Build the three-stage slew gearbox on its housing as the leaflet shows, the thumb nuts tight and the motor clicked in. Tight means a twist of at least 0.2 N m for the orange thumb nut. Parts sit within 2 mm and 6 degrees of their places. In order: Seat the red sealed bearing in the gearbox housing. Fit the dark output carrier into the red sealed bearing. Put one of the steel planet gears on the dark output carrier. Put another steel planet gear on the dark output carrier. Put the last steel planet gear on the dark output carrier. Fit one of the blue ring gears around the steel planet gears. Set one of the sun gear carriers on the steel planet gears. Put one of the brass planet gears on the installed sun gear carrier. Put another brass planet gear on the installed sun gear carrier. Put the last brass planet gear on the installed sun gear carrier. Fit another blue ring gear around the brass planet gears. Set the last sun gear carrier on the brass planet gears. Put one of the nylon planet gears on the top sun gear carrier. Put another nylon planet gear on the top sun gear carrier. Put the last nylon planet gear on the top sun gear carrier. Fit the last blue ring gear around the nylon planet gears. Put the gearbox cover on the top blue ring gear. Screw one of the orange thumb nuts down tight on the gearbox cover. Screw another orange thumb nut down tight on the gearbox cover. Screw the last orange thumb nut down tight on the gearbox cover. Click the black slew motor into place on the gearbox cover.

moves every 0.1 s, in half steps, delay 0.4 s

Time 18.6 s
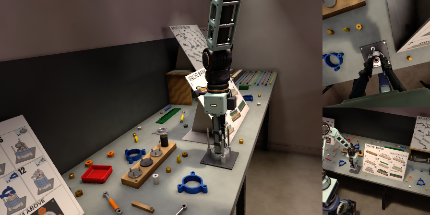C518 R536589408500600499552501585025e547442367

R500500500500500500507
hold
hold
hold
hold
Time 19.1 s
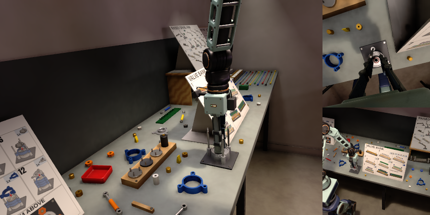C518 R536589408500600499552501585027e547443367

hold
hold
R500486500
R500466500
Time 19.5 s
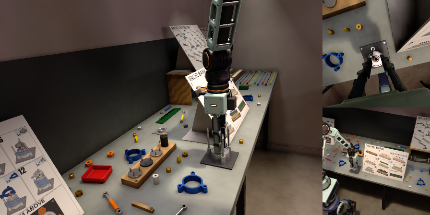C518 R536589408500600500552500585032e547443367

R500436500
R500416500
R497412499500498500500
R490422499500494500522
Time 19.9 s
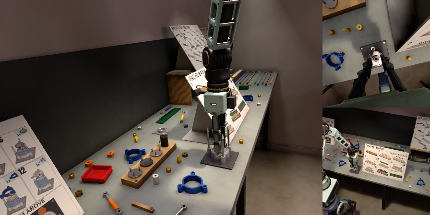C518 R536587408500600499552501585032e548442367

R461444498500486500500
R431470496499476498500
R407494494499464498500
R397510494499454498500
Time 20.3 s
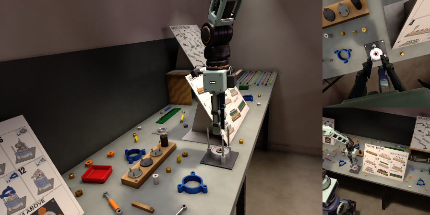C518 R536570408499600500551501586032e557434356

R391518492500446500500
R391524492500444500500
R391526492501444502500e439538515
R393528494499444503500e441542515
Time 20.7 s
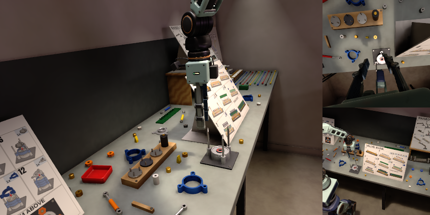C518 R520564407500600499532501595054e556434353

R394532493499446503500
R401538496501452502500
R417546495501462502500
R439548496499472503500
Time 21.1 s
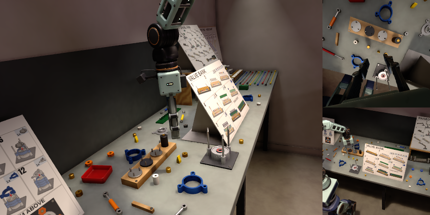C518 R497569406501600500491501600054e543441357

R467542500499484503500
R489532502
R501518502
R502508499
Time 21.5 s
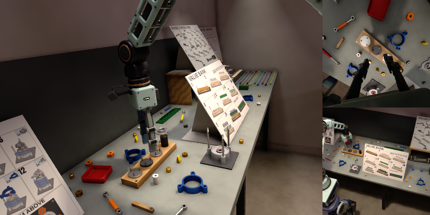C518 R478578404502600499459501591054e530452361

hold
R500500500
hold
hold
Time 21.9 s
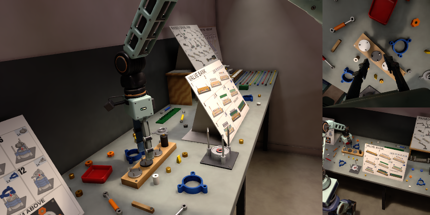C518 R475584405501600499455501589054e526457363

hold
R498512501500496500500
R498522501500492500500
R498528501500494500500
R498528501
R500522500
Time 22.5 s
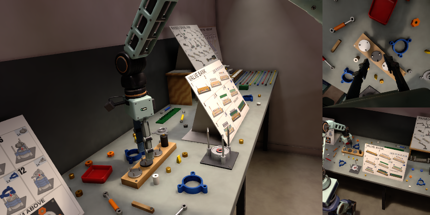C518 R475584404500600499455501589054e526457363

R500512500
R500504500
hold
R500500500501498502460
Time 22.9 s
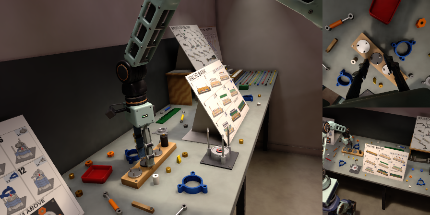C518 R474590405501600499451501587054e524460365

R500500500500498500460
R500500500500500500460
R500500500500500500460
R500500500500500500490
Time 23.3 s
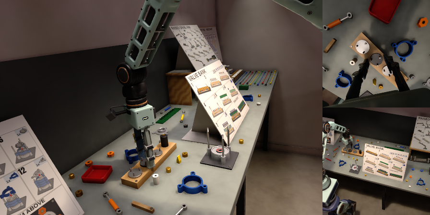C518 R474591405500600499451501587054e524461365

R500500500500500500490
R500500500500500500490
hold
hold
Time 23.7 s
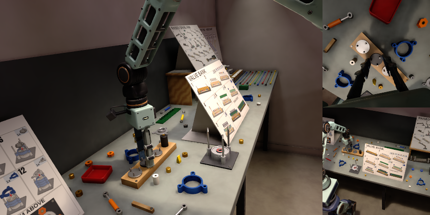C518 R474591405500600500451500587043e524461365

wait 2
R500486500
R502466499
R507438500
R518420503
R543418504
R567426505e558442480
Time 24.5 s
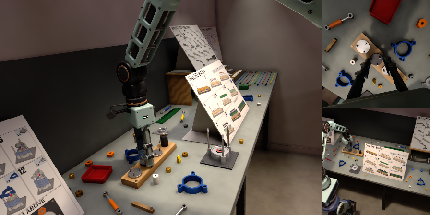C518 R474589405500600500451500587043e524460365

R589440506e566442480
R598452505499502498500e568448484
R603462506e569456485
R604468508
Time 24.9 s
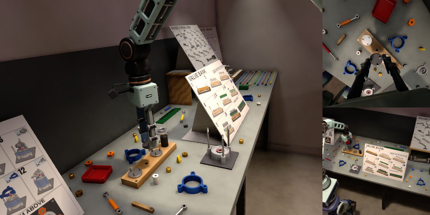C518 R481573405500600500451500587043e532451362

R607472509
R607476509
R604482508
R601488508
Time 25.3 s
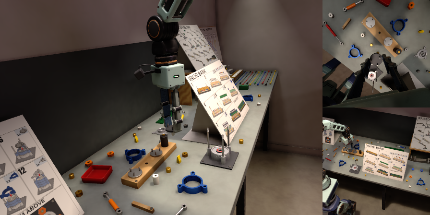C518 R502563406499600500452500588043e548439358

R584506506
R564526505
R533554503
R510572501
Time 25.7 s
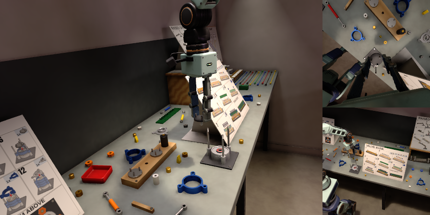C518 R525558408499600499452500588043e563432355

R500580500
R500572500
R502554499
R502534499
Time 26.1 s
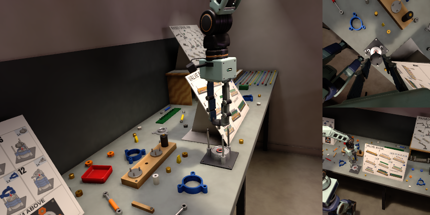C518 R536567408500600499452501588043e566431356

R499516498
R500506500
R500502500
hold
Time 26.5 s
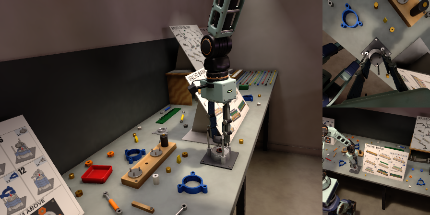C518 R536581408500600499452501588043e557437365

R500500500
hold
hold
R502500499
R502502499
